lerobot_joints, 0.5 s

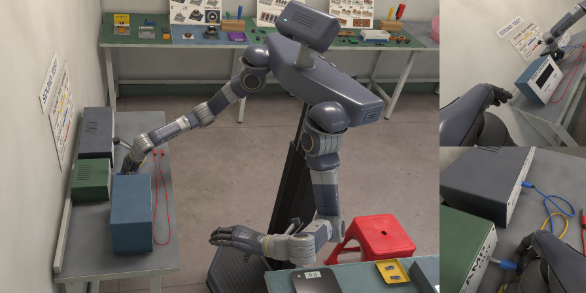R joints 38 40 -62 57 7 -74 137, 591 -343 26, 50 16 -85, -29 -90 -34, 2, tips 18 34 106, 19 57 108, 7 45 63, -10 43 56, -22 42 51. L joints 85 32 -49 98 88 -94 -61, 421 311 256, 27 -34 -90, -56 71 -44, 96, tips 15 12 123, 21 -106 124, 4 -106 125, -13 -107 122, -28 -104 102. Torso joints 683. Base. Camera 839 897 1198, -39 -68 -62, -89 44 9
{"right_j1.pos": 37.9, "right_j2.pos": 39.8, "right_j3.pos": -61.8, "right_j4.pos": 57.5, "right_j5.pos": 7.3, "right_j6.pos": -73.7, "right_j7.pos": 137.1, "right_grip.pos": 2, "right_thumb_x.pos": 18.1, "right_thumb_y.pos": 34.2, "right_thumb_z.pos": 106.0, "right_index_x.pos": 18.9, "right_index_y.pos": 57.0, "right_index_z.pos": 107.9, "right_middle_x.pos": 6.5, "right_middle_y.pos": 45.4, "right_middle_z.pos": 62.9, "right_ring_x.pos": -10.2, "right_ring_y.pos": 43.4, "right_ring_z.pos": 56.1, "right_little_x.pos": -22.1, "right_little_y.pos": 42.2, "right_little_z.pos": 51.0, "left_j1.pos": 84.9, "left_j2.pos": 31.7, "left_j3.pos": -48.8, "left_j4.pos": 97.6, "left_j5.pos": 87.7, "left_j6.pos": -93.7, "left_j7.pos": -61.5, "left_grip.pos": 100, "left_thumb_x.pos": 15.0, "left_thumb_y.pos": 12.0, "left_thumb_z.pos": 123.1, "left_index_x.pos": 21.1, "left_index_y.pos": -105.6, "left_index_z.pos": 124.2, "left_middle_x.pos": 4.0, "left_middle_y.pos": -106.2, "left_middle_z.pos": 125.3, "left_ring_x.pos": -12.6, "left_ring_y.pos": -106.9, "left_ring_z.pos": 121.5, "left_little_x.pos": -28.2, "left_little_y.pos": -104.4, "left_little_z.pos": 102.2, "t1.pos": 682.9, "forward.pos": 0.0, "left.pos": 0.0, "turn_left.pos": 0.0}

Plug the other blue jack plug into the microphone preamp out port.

{"right_j1.pos": 37.2, "right_j2.pos": 40.4, "right_j3.pos": -61.5, "right_j4.pos": 56.6, "right_j5.pos": 7.6, "right_j6.pos": -73.4, "right_j7.pos": 137.0, "right_grip.pos": 0, "right_thumb_x.pos": 19.5, "right_thumb_y.pos": 43.8, "right_thumb_z.pos": 101.4, "right_index_x.pos": 20.3, "right_index_y.pos": 47.8, "right_index_z.pos": 103.0, "right_middle_x.pos": 6.6, "right_middle_y.pos": 45.4, "right_middle_z.pos": 62.8, "right_ring_x.pos": -10.3, "right_ring_y.pos": 43.5, "right_ring_z.pos": 55.7, "right_little_x.pos": -21.8, "right_little_y.pos": 42.2, "right_little_z.pos": 51.2, "left_j1.pos": 84.9, "left_j2.pos": 31.7, "left_j3.pos": -48.8, "left_j4.pos": 97.6, "left_j5.pos": 87.7, "left_j6.pos": -93.7, "left_j7.pos": -61.5, "left_grip.pos": 100, "left_thumb_x.pos": 15.0, "left_thumb_y.pos": 12.0, "left_thumb_z.pos": 123.1, "left_index_x.pos": 21.1, "left_index_y.pos": -105.6, "left_index_z.pos": 124.2, "left_middle_x.pos": 4.0, "left_middle_y.pos": -106.2, "left_middle_z.pos": 125.3, "left_ring_x.pos": -12.6, "left_ring_y.pos": -106.9, "left_ring_z.pos": 121.5, "left_little_x.pos": -28.2, "left_little_y.pos": -104.4, "left_little_z.pos": 102.2, "t1.pos": 683.0, "forward.pos": 0.0, "left.pos": 0.0, "turn_left.pos": 0.0}
